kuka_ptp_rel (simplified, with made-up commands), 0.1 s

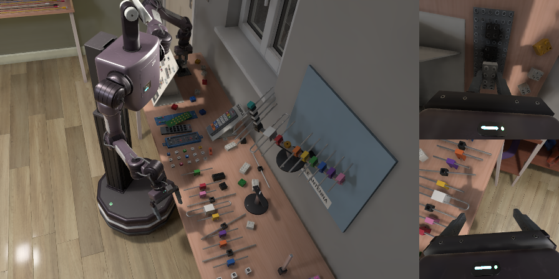R joints -7 -5 36 120 -40 -80 28, 436 -399 109, 45 -19 -88, -39 -92 0, 110. L joints 76 132 -117 86 -53 12 0, 1 671 77, 0 0 -100, 71 71 0, 30. Torso joints 747. Base. Camera 797 -1141 1448, -20 66 -73, 92 37 9

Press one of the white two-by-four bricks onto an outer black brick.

L: PTP_REL {A1 0.66, A2 -0.54, A3 -1.27, A4 -0.68, A5 0.78, A6 -0.03, A7 -0.02}
L: GRIP(20.3)
